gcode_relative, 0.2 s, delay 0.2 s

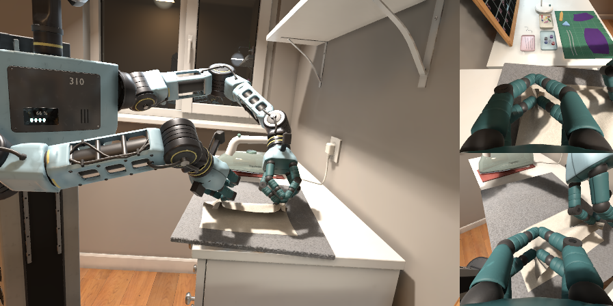R 453 241 948, -19 78 -60, 97 24 0, 0, tips 19 -1 131, 19 8 132, -19 7 125, -19 -7 125. L 564 318 947, 52 -54 -66, -72 -69 0, 0, tips 19 3 131, 19 -6 133, -19 -7 125, -19 8 126. Camera 898 -252 1182, -65 73 -21, 73 68 9

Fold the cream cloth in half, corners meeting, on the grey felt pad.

T1 G91 G1 X5.9 Y-3.2 Z-13.7 A0.5 B0.1 C0.0 S0.0
T2 G91 G1 X0.2 Y-5.5 Z-12.5 A-0.3 B0.0 C-0.1 S0.0
